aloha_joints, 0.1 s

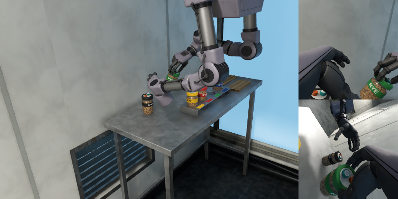R joints -14 -2 117 49 -76 -97, 387 -112 210, 48 21 -85, 1 97 24, 57, tips 13 11 124, 24 83 125, 5 84 125, -12 43 56, -28 40 51. L joints -21 2 94 117 -43 -69, 366 47 204, 36 -87 -33, -83 -14 -54, 86, tips 15 4 124, 25 -97 126, 5 -97 126, -15 -98 122, -38 -95 107. Torso joints 742. Base. Camera -521 1100 687, 63 -67 -39, -75 -66 -7
[-0.362, 0.039, 1.641, 2.049, -0.747, -1.203, 0.90, 0.015, 0.004, 0.124, 0.025, -0.097, 0.126, 0.005, -0.097, 0.126, -0.015, -0.098, 0.122, -0.038, -0.095, 0.107, -0.240, -0.033, 2.046, 0.861, -1.322, -1.699, 0.60, 0.013, 0.011, 0.124, 0.024, 0.083, 0.125, 0.005, 0.084, 0.125, -0.012, 0.043, 0.056, -0.028, 0.040, 0.051, 0.742, 0.000, 0.000, 0.000]

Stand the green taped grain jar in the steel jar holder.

[-0.295, -0.059, 1.454, 2.165, -0.807, -1.423, 0.90, 0.015, 0.005, 0.124, 0.025, -0.098, 0.126, 0.005, -0.097, 0.126, -0.016, -0.098, 0.122, -0.038, -0.095, 0.107, -0.215, -0.056, 2.040, 0.989, -1.491, -1.881, 0.45, 0.016, 0.052, 0.113, 0.022, 0.062, 0.122, 0.005, 0.063, 0.120, -0.012, 0.043, 0.056, -0.028, 0.040, 0.051, 0.742, 0.000, 0.000, 0.000]
